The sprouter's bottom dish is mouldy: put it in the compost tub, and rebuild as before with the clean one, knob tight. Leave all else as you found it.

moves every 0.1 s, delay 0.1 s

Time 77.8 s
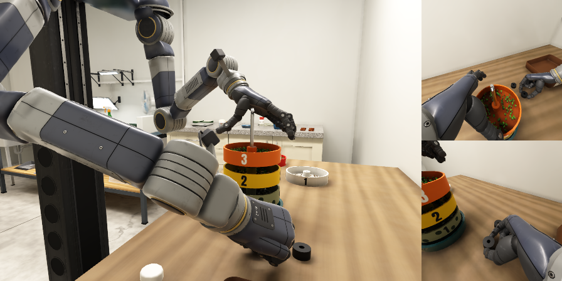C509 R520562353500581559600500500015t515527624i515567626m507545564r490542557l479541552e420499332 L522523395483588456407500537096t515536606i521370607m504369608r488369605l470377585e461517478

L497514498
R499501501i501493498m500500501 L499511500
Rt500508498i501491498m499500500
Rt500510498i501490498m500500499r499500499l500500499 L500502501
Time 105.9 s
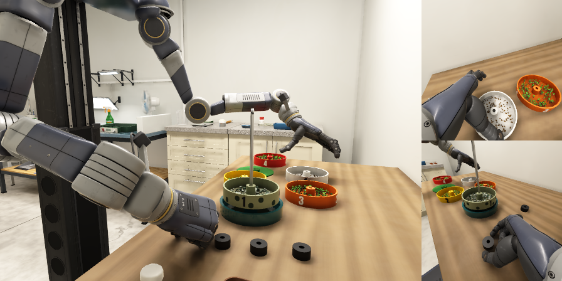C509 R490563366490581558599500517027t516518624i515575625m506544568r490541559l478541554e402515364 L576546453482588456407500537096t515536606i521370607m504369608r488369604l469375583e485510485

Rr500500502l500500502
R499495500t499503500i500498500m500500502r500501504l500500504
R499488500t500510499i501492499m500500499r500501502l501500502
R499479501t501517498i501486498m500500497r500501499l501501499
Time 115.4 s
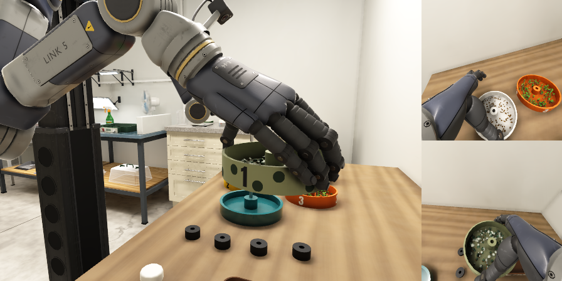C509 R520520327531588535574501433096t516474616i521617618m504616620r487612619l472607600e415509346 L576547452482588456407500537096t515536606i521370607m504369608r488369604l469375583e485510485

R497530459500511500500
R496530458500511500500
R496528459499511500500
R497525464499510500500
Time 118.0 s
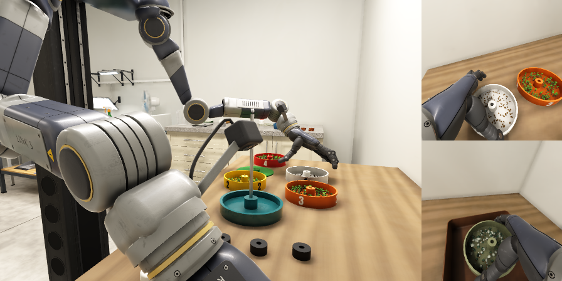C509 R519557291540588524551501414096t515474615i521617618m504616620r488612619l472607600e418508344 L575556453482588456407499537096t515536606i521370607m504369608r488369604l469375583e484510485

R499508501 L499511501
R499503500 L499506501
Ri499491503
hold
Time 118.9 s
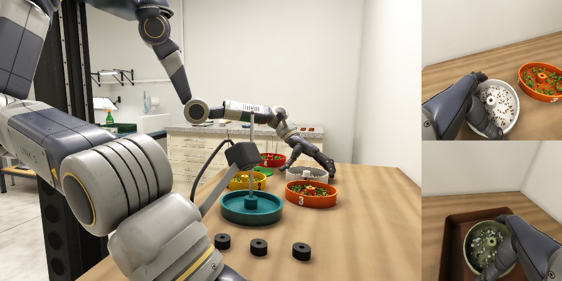C509 R519560291540588524550500414096t516474615i522618618m504617620r488613619l472607600e419508344 L575561453482588456407500537096t515529613i521379614m504378615r488378612l472382592e484510485

Rt499496497i500503497m500504497r500504497l500504497 Lt500503499i500500499m500512508r500512508l500511509
R499499501t500494494i500508493m500508494r500509493l500507494 Lt500502497i500504501m500500499r500504502l500502502
R499497501t500495495i499507494r500509493l499512490 Lt500497500i499504501
R499493500t500498498i499504496r500508494 Lt500490505i500507504r500496498
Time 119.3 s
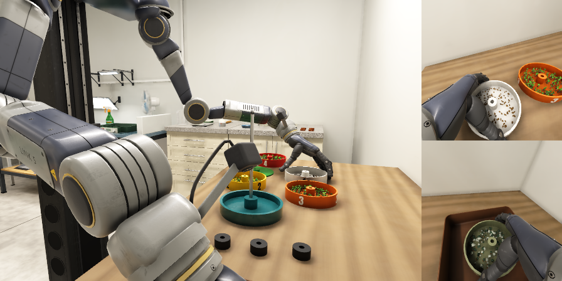C509 R519560291540588524550500414096t515467610i522623613m504623615r488620614l472613596e419508344 L575561453482588456407500537096t516531612i521382616m504384620r488388619l472392600e484510485

R499484500t500502502i499500500 Lt499495503i500503502m500500499r500501500
R499475501 Lt498500499m500501500r500501500
R500468501e497497494 Lt499501498i499509504m500505503r500502501l500502501
R500463502e497495492 Lt500496502i499511505r500501500l500504503
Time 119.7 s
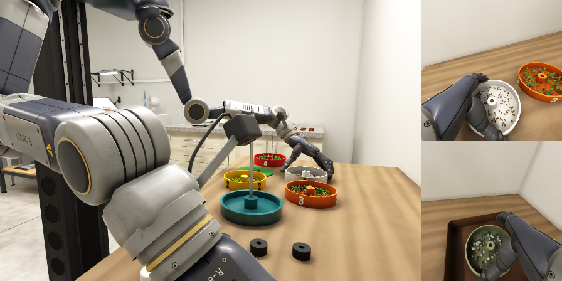C509 R519552291540588524550500414096t515468611i521625611m504626613r488626609l471621588e418508344 L575561453482588456407500537096t515529613i522383617m504383618r488387618l472389598e484510485

R497461506500497500500e496496493 L499499501t500491505i499508504m500504503
R495466513501493500500 L499497501t500490505r500501500
R491480522502488499500 L499492500i499509504m500504501
R489494530502484499500 L499485500t498496501i499512505m500506501
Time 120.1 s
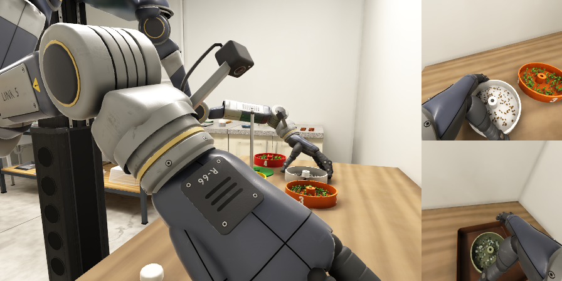C509 R517537295539588527556501417096t515468611i521625612m504626613r488626609l471621588e416507342 L575561453482588456407500537096t517523617i522382618m504384620r488387618l472393601e484510485

R487502534502482499500 L498475499t497498500
R486504534502481499500 L497464497
R486505534502481499500 L491457491500501500500
R487505534503482499500 L485455485500502500500t496499500m501507502
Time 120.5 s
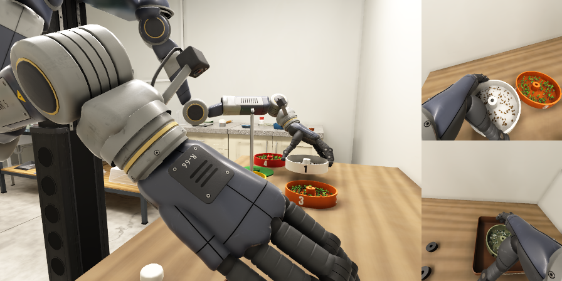C509 R511538310531587539577502436096t515468611i521625612m504626613r488626609l471621588e411510347 L574548452482588456407500537096t517523617i522382618m504384620r487386618l472393601e483511485

R487505534503482499500 L481455481500502500500
R487506534502481499500 L480455480500502500500
R487505534502481499500e495501504 L480456479500502500500t498498501i499513505r501503501
R488504534502482499500 L481456479499502500500
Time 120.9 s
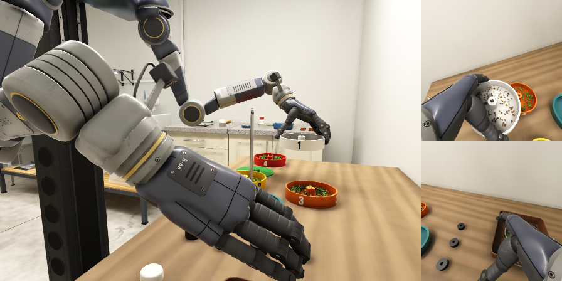C509 R505541325519585549592502460096t515468611i521625612m504626613r488626609l471621588e408512352 L566528443482589457408500540096t515524616i522383618m504384620r487387618l472393601e481512483

R488505534502482499500 L481456480499503500500
R488506535503482499500 L480456480
R487505534503482499500 L479458478500502501500
R487505535502482500500 L477460476500502501500t499498500i498511504r500503501
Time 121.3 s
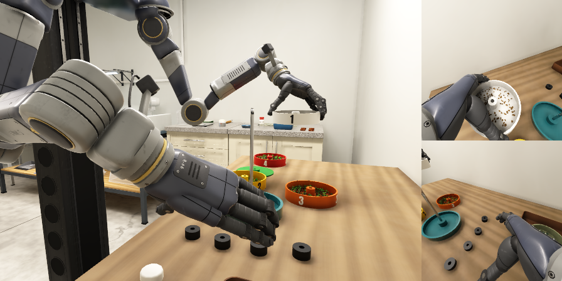C509 R500543341506583556599501487096t515468611i521625612m504626613r488626609l471621588e407513355 L558509434480588458409500542096t515524617i522383618m504385620r488387618l472393601e483511482

R485507537502482500500 L474465473
R483510538502484499500 L471472470
R481513535501488499500 L469480468
R480514530501492500500 L468487468499499500500
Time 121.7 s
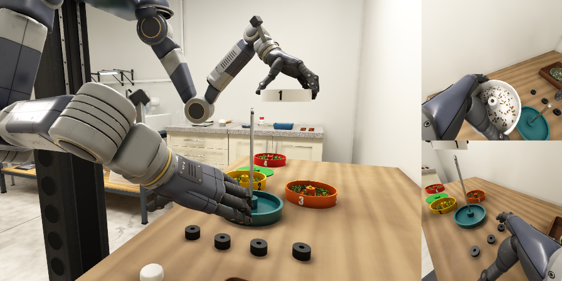C509 R492547357493581558599500513096t515468611i521625612m504626613r488626609l471621588e406515361 L546495421479588458410500543096t516525616i521383618m504385620r487388618l472393601e488509478

R485511522 L467493467500498500500
R490508512 L467498466500497500500e494503492
R495504505 L468501466499497500500
L469502468499498500500
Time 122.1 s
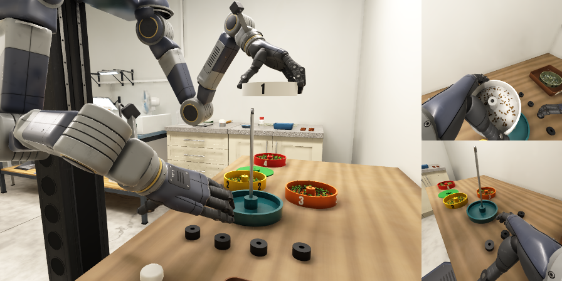C509 R487551365490581558598500517096t515468611i521625612m504626613r488626609l471621588e406518374 L532493406481588457408500540096t516525616i521383618m504385620r487388618l472393601e485510473

L474502473500498500500
L481503480
L489506490
L495508497
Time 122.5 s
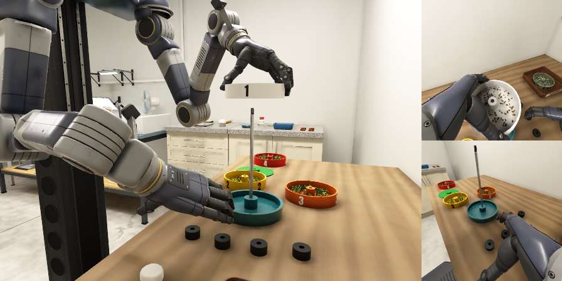C509 R487552365490581558598500517096t515468611i521625612m504626613r488626609l471621588e406518374 L522495394482588457407500538096t516525616i521383618m504385620r487388618l472393601e483511469

L498505500
hold
hold
hold
L500502502
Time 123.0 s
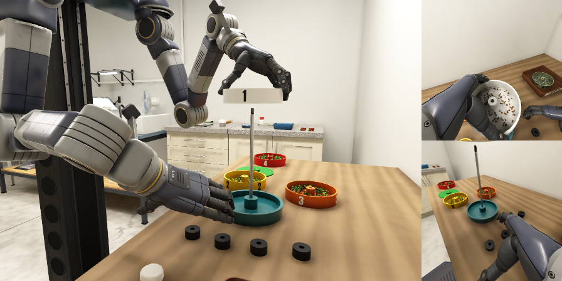C509 R487551365489581558598500517096t515468611i521625612m504626613r488626609l471621588e406518374 L522497394482588457407500538096t516525616i521383618m504385620r487388618l472393601e481511470

L500504503t497497501m502507502
L500506503500499500500
L500507502
L499506501
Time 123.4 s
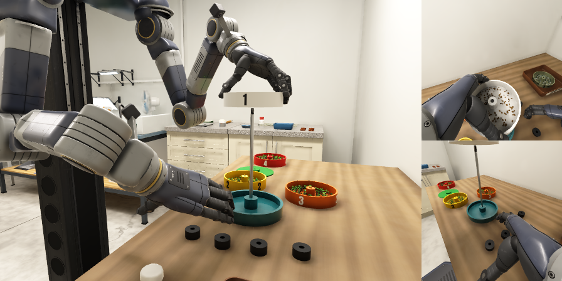C509 R487551365490581558598500517096t515468611i521625612m504626613r488626609l471621588e406518374 L522499394482588456407500537096t516524616i521383618m504385621r487388618l472393601e479512471

L499504501
L499502501
hold
hold
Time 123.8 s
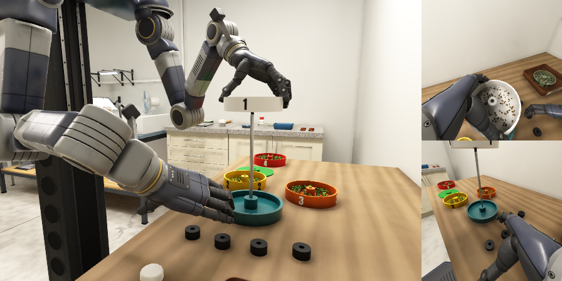C509 R487551365490581558598500517096t515468611i521625612m504626613r488626609l471621588e406518374 L522501394482588456407500537096t516524616i521383618m504385621r487388618l472393601e477513472

L499502501
L499505501
L499506501
L499506501
L499504501
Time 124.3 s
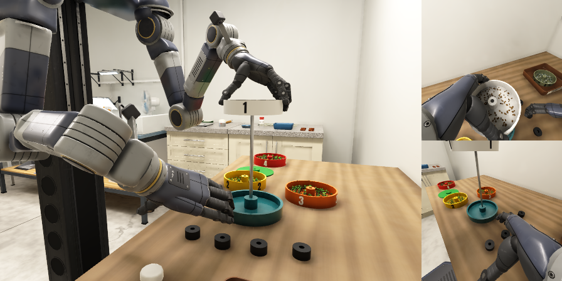C509 R487551365490581558598500517096t515468611i521625612m504626613r488626609l471621588e406518374 L522503394482588456407500537096t516524616i521383618m504385621r487388618l472393601e476514472

hold
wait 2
Rt500502501i499497502m500492502r500498500
Rt501507506i497492507m499462504r499476507l500493507
Rt501513509i495485510m500431486r500436498l503462518
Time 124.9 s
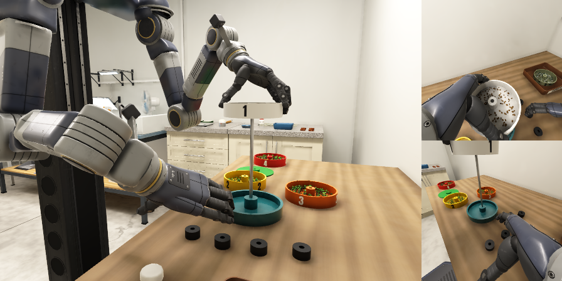C509 R487551365490581558598500517096t515469611i521624612m504624613r488625609l471621588e406518374 L522504394482588456407500537096t516524616i521383618m504385621r487388618l472393601e475514473

Rt500516510i495483510m502431467r502423472l507428503
Rt500513507m503456460r503441455l508427469
Rm502484476l505456455
Rr501494479l502488469
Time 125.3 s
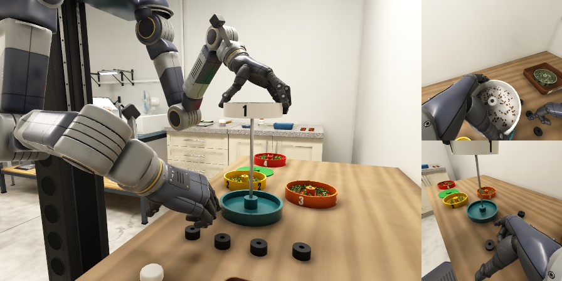C509 R487552365489581558598500517079t515484622i515608623m506548587r489546588l477551594e406518374 L522504394482588456407500537096t516524616i521383618m504385621r487388618l472393601e475514473

Rt500501500m500499495
Rt499509501i500496501m500499496r500500495l500500496 L499500501
R500501502t499517502i500489502 L499504501t499497501i499512505m500507502
R501503502t500516501i500489501 L499509501
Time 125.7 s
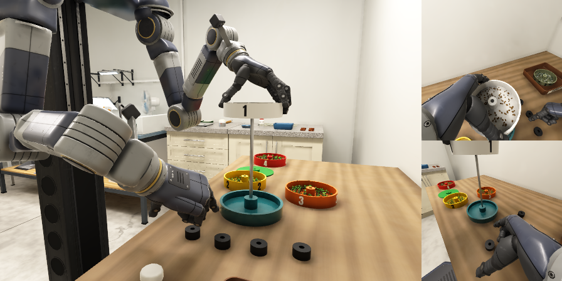C509 R487551365490581558598500517070t515489623i515605624m506544575r490540567l478539562e406518374 L522504394482588456407500537096t516524616i521383618m504385621r487388618l472393601e475514473

R503506503t500513500i500486500e498499493 L499519501
R505508504t500511500i500489500 L499528501
R505509503t500513500i500488500 L499534500
R504509503t500508500i500488500 L499537500
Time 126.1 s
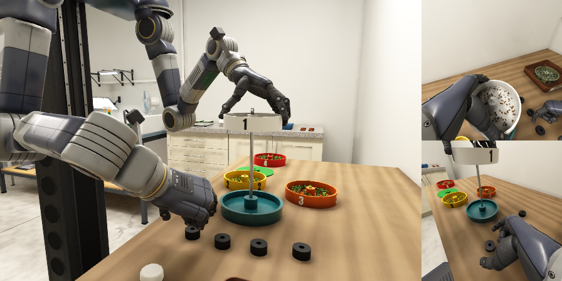C509 R488554366489581558598500517043t515508624i515588625m506543574r490540566l478539560e405517372 L522512395482588456407500537096t517524617i521383618m504385621r487388618l472393601e468516475

R502509502i500495500 L500539501
R500510501t500502500i500495500 L500539501t497497500m501507501
R499510500t500497500i500499500 L499539500
R500509501t500502500i500495500m500500499r500500499l501500499 L499538500
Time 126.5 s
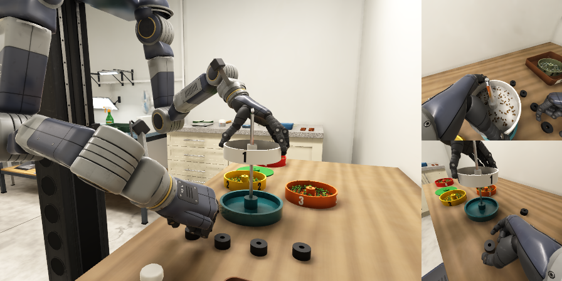C509 R490559366489581558598500518030t515516624i515579625m506543574r490540566l478539560e405517371 L522530395482588456407500537096t517524617i521383618m504385621r487388618l472393601e458518479

R500506501i500498500m501500500r501500500l501500500 L500536501
R499504500t500505500i500496500m500500499r500500499l501500499 L500532501
Rt500501500i500501500m500500501r500500501 L499524501
Ri500501500 L499516501
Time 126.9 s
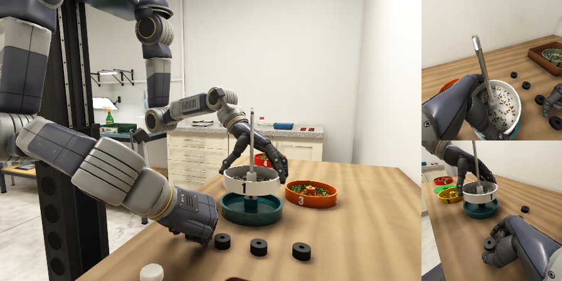C509 R490562366490581558598500517027t515518624i515575625m507543574r490540566l479539560e406517371 L522546394482588456407500537096t516524616i521383618m504385620r487388618l472393601e452518481

L499511500
L499507500
Rl500500501 L500503501
hold
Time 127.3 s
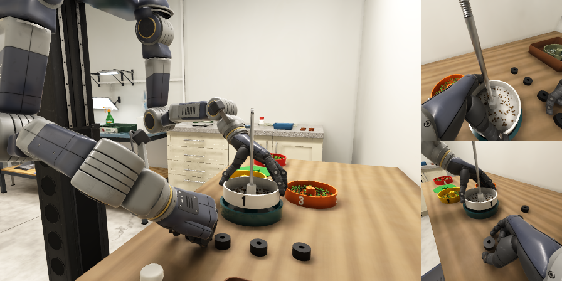C509 R490562366490581558598500517027t515518624i515576625m506543575r490540566l479539559e406517371 L522552394482588456407500537096t516524616i521383618m504385620r487388618l472393601e451518481

R500500501
hold
Rt500504500i500496500 Lt497498501i499509504m501505502r501502501
R499501501t500505500i500495500 Lt499499500i500503501m500502500r500501500
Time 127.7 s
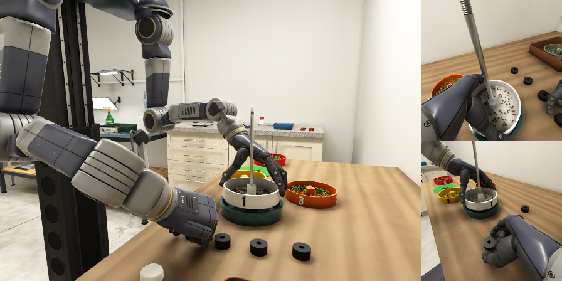C509 R490562366490581558598500517027t515518624i515576625m506543575r490540567l479539560e406517371 L522552394482588456407500537096t517524616i521383618m504385620r487388618l472393601e451518481

R499502501t500505500i500495500 Lt500501499i500499499m500499499r500499499l500499499
Rt500505500i500495500 Lt500502498i500498498m500498498r500498498l500498498
Rt500504500i500495500 Lt499504498i500497498m500497498r500497498l500496497
Rt500504500i500495500 Lt499505497i500496497m500496497r500495497l500496497
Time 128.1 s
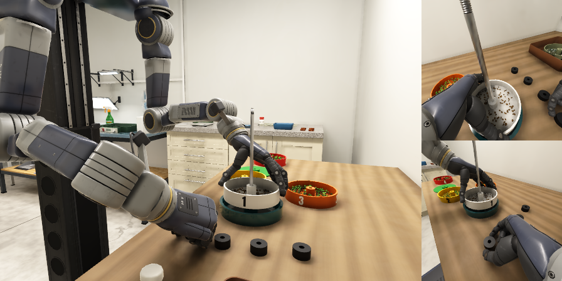C509 R490563366490581558598500517018t515524624i515570626m506543575r490540567l479539560e406517371 L522552395482588456407500537096t517526615i522380616m504383619r487386617l472394601e451518481

Rt500504500i500495500 Lt499510491i500488490m500488490r500485489l498482484
Rt500502499i500497499 L499498501i500490491m500489490
Rt501507498i501493498m500500498r500500498l500500498 L499495502t499505494i499494493
Rt501513496i502488496m500500497r500500497 L501489506r500496496l499495494
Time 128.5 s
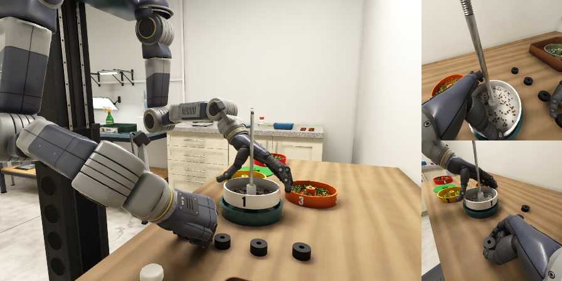C509 R490563366489581558598500517016t515525625i515567626m506543575r490540567l479539560e406517371 L522552395482588456407500537096t516536606i522370608m504372610r487372607l470378587e451518481

Rt501515496i502486496l501500497 L504484512500501500500t499500500l499498497
R499494500m500500497r500500497l501501497 L508483522500504500500
R499487501m500500497r500500497 L512485531500508500500i500500501r500499500
R500477501t500509498i500491498m500500497r500500497l501500497 L516490540500512500500
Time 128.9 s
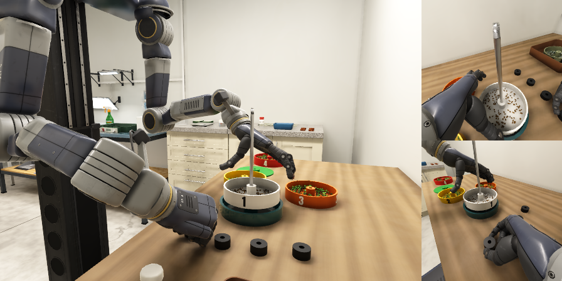C509 R490561366490581558598500517014t515527624i516566625m506544571r490540563l479539556e406517372 L525545402481588457409500541096t515536606i521370606m504370608r487370604l469375584e451518481

R501467502500501500500t500505499i500495499m500500497r500500497l500500498 L518494544500516500500
R503458504500504500500m500500497r500500497l500500498 L513497544500517500500
R505452506500507500500m500500497r500501498 L507499543500517500500
R506450508500509500500t501506499i501493499m500500497l500501499e499500498 L497502541500517500500
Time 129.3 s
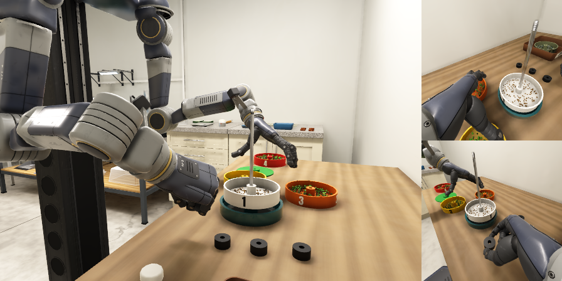C509 R491545367492581558599500513015t515526624i515567625m506544567r490540559l479540554e406517373 L531543421471588463421500561096t515536606i521370607m504370608r487369604l469375583e454518480

R507450509500510500500t501508498i501492498m500501498r500501499l500501499 L490504538500517500500
R508450509501510500500t501509498i501490497m500501498r499501498l500501499 L485506532500516500500
R508450509501510500500t501511498i501489497m500501498l500501498 L484506527501515500500
R508450509501511500500t501513497i502488497 L487505520501511500500
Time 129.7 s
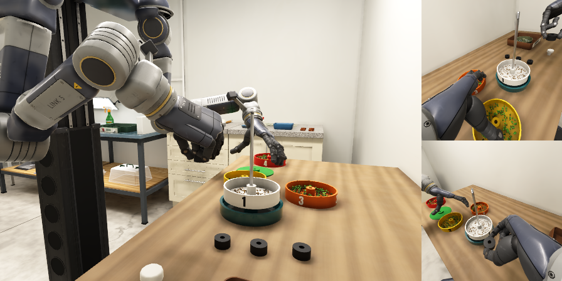C509 R495523371501581558600500498015t515526624i515566625m506545564r490541558l479541552e406517370 L526545437463588470438501579096t515536606i521370607m504370608r487369604l469375583e457518480

R509451509501511500500t501514497i502487497r500501499l500501499 L492502512500506500500
R512453512500511500500 L495501506500503500500
R516457516500511500500r500501499e520484459
R523469521501511499500i502487496r500501499e527484466
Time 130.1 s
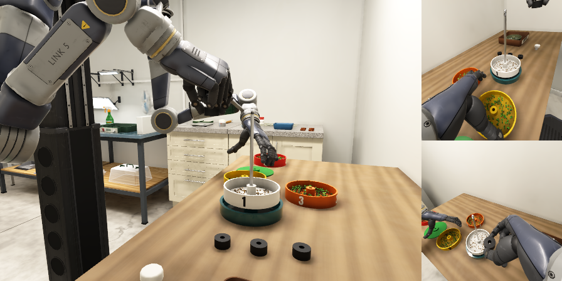C509 R501502376510582557598500481014t515527624i515566625m506545563r490542557l478542551e410514355 L523546441461588474445501584096t515536606i521370607m504370608r487369604l469375583e457518481

R530482526501510499500t501511497i502489497m500500499e533486477
R533492529501508500500t501512497i502487496
R532499529501507500500t501513496
R526503524501506499500
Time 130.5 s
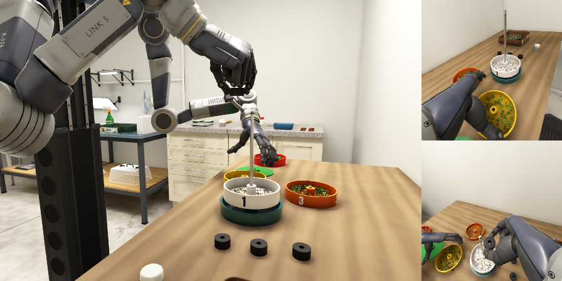C509 R514495387518581556595501468014t515526624i516566625m506545562r490543556l478542551e424507344 L523546441461588474445500584096t515536606i521370607m504370608r487369604l469375583e457518481

R518505517500505499500
R509507509t501511497i501490497
R503509504t500507499i500494499
Rt500505499i500495499m500500501
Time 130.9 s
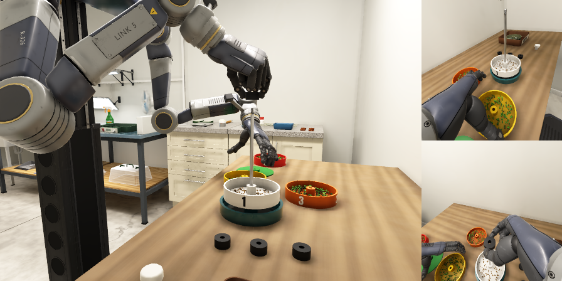C509 R522497394522581555593500463014t515526624i515566625m506545562r490543556l478542551e432506345 L523546442461588474445500584096t515536606i521370607m504370608r487369604l469375583e457518481

R499502500m500500502r500500501l501499501
hold
Rm500500502
hold
hold
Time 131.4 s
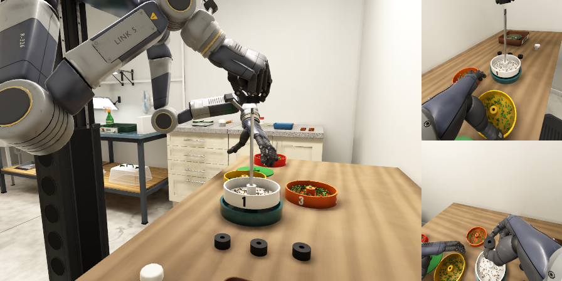C509 R522499394522581555593500463015t515526624i515567625m507545565r490543557l479541552e431507346 L523546441461588474445500584096t515536606i521370607m504370608r487369604l469375583e457518481

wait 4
R498502500
R498504501
R498506501
R499506500
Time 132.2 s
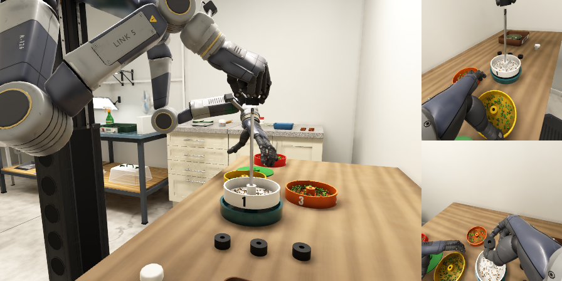C509 R522500394522581555593500463015t515526624i515567625m507545565r490543557l479541552e430507347 L523546441461588474445500584096t515536606i521370607m504370608r487369604l469375583e457518481

R499506500
R499505500
hold
hold
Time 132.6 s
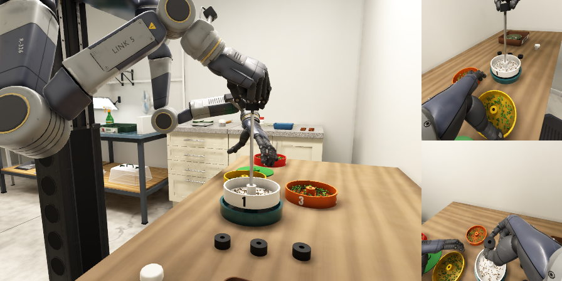C509 R522503394522581555593500463015t515526624i515567625m507545565r490543557l479541552e428509349 L523546441461588474445500584096t515536606i521370607m504370608r487369604l469375583e457518481

hold
R498502501
R498505501
R499507501
R499507500e496501500
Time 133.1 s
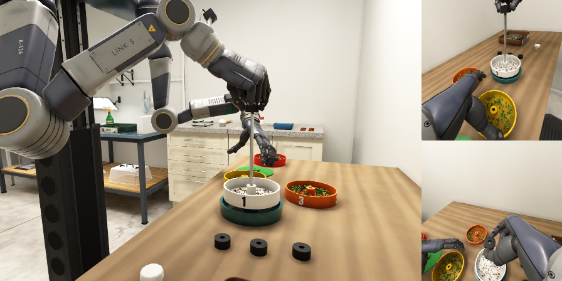C509 R522504394522581555593500463015t515526624i515567625m507545565r490543557l479541552e427509350 L523546441461588474445500584096t515536606i521370607m504370608r487369604l469375583e457518481

Re498499499
Rt498506499i501493498r500500501
Rt498505499i501494498
hold
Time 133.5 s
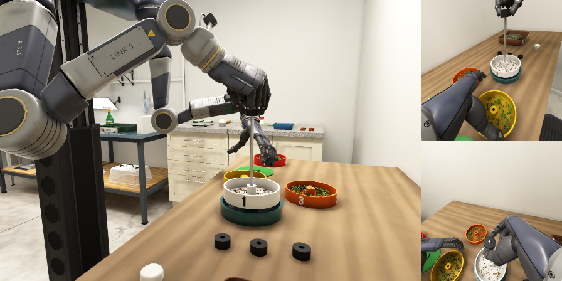C509 R522506394522581555593500463015t515526624i515567625m507545565r490543557l479541552e426510350 L523546441461588474445500584096t515536606i521370607m504370608r487369604l469375583e457518481

R498500500t500506499i501494499 L499500500
R498504500 L499504500
R498510500 L499510500
R499520500 L499516500
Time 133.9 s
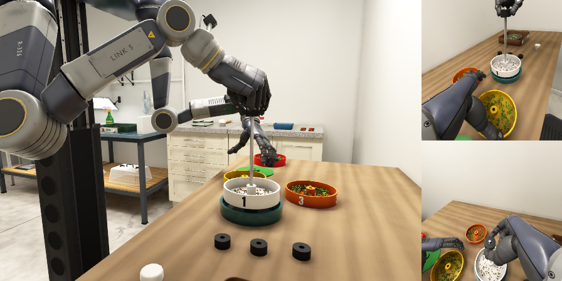C509 R522507394522581555593500463015t514526624i515567625m506545565r490543558l479541552e425510351 L523547441461588474445500584096t515536606i521370607m504370608r487369604l469375583e457518481

R499529500 L499519500
R499535500 L499520501
R498538500e479509523 L499519501
R498540500e481508524 L499516500
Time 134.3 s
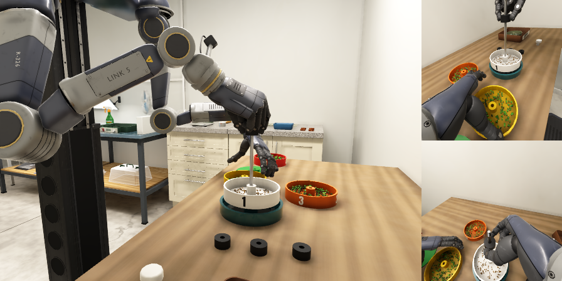C509 R522519394521581555593500463015t515526624i515567625m506545565r490543558l479541552e418514358 L523555441461588474446500584096t515536606i521370607m504370608r487369604l469375583e456518480

R499540500t500506499i501492498 L499511500
R499538500t500508499i501490498m500500499r500500499 L499506500
R498534500t500510498i501489497r500500498l500501499
R498526500t501508498i501491498m500500498
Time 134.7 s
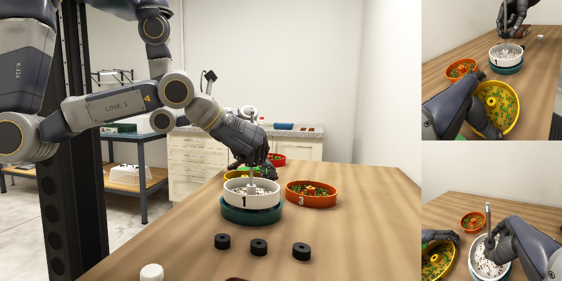C509 R522536394522581555593500463015t515526624i515566625m506545565r490542558l479541552e410517370 L523561441461588474445500584096t515536606i521370607m504370608r487369604l469375583e455518480

R499517500t501509497i502490497
R499511500t501511497i502488497
R498507499t500506499i501493498r499501499
R498503500t500505499i500495499m500500501r499500500 L499499500
